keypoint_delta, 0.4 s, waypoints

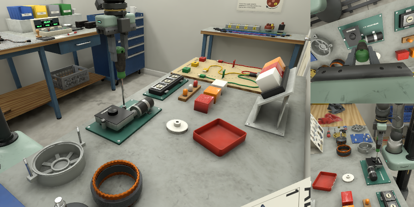R -113 182 640, 0 100 0, 69 0 72, 31. Base. Camera 415, 0 48 88, 100 0 0

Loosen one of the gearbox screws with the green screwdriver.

R503500500492500542505500459 B500500500
